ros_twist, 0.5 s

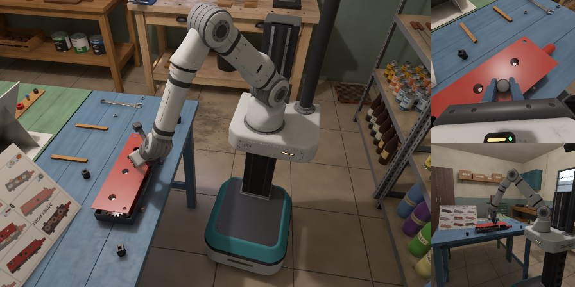R 368 -409 94, -31 -59 -74, -89 46 1, 27. Base. Camera 1042 67 898, -70 -19 -68, -27 96 1

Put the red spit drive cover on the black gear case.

twist: {linear: {x: 0.001, y: 0.000, z: -0.003}, angular: {x: 0.00, y: 0.00, z: 0.00}}
gripper: {position: 0.014}
cmd_vel: {linear: {x: 0.000, y: 0.000}, angular: {z: 0.000}}
